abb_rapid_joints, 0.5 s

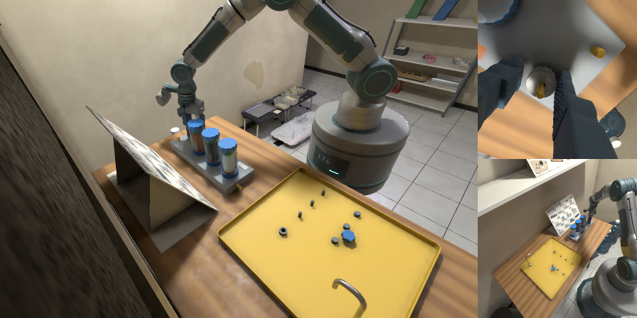R joints 41 45 86 0 45 113, 518 -423 60, 6 -5 -100, 43 -90 7, 38. Torso joints 142. Base. Camera 857 328 569, -47 -61 -64, -77 63 -4
MoveAbsJ [41.0,45.1,85.9,0.1,44.5,113.4], vmax, fine, tool0;
g_MoveTo 38.4;
Set_torso [142.0];
Set_base [0.0,0.0,0.0];

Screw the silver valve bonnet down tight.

MoveAbsJ [41.1,46.3,83.7,5.7,48.5,47.4], vmax, fine, tool0;
